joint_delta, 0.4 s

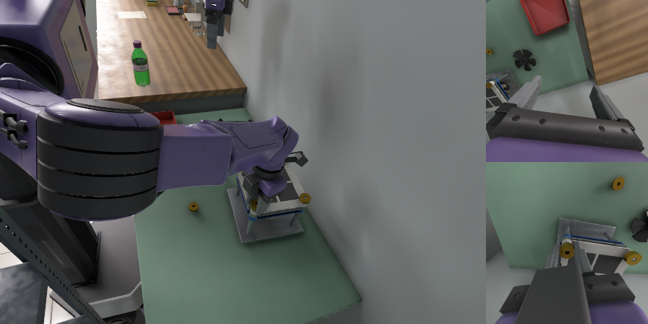R joints 125 54 36 105 -55 -73 -141, 490 -310 155, 0 0 -100, -33 94 -1, 29. L joints 162 11 15 104 3 -72 14, 480 199 347, 0 0 -100, 42 91 0, 94. Torso joints 815. Base. Camera 287 -655 696, 27 64 -71, 96 -27 13

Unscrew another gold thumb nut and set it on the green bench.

R511501499502510490503471 L500500500501500500500500 B500500500
